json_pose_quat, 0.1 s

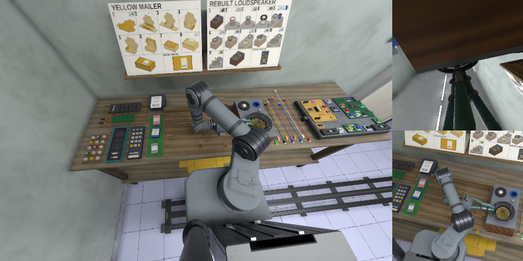R 421 -190 982, -3 -100 0, 86 -3 -50, 7. Base. Camera 8 162 1613, 52 -5 -85, -10 -100 0
{"arm": {"position": [0.421, -0.190, 0.982], "rotation": [0.342, 0.362, 0.608, -0.618], "gripper": 0.007}, "base": [0.000, 0.000, 0.000]}

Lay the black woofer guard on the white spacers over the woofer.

{"arm": {"position": [0.420, -0.190, 0.980], "rotation": [0.339, 0.368, 0.619, -0.606], "gripper": 0.000}}
